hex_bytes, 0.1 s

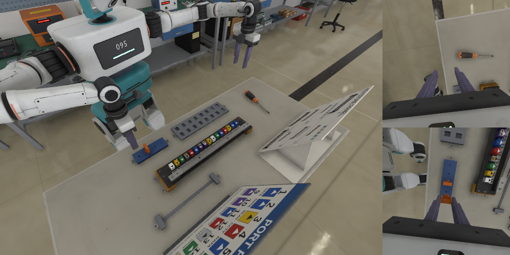R -244 558 398, 0 100 0, 61 -1 -79, 33. L 264 496 886, 0 100 0, 61 0 -79, 54. Base. Camera 679, -1 76 65, 100 1 0

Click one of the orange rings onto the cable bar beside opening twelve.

86B8737A6800800800FF3800800800800800800948800800800
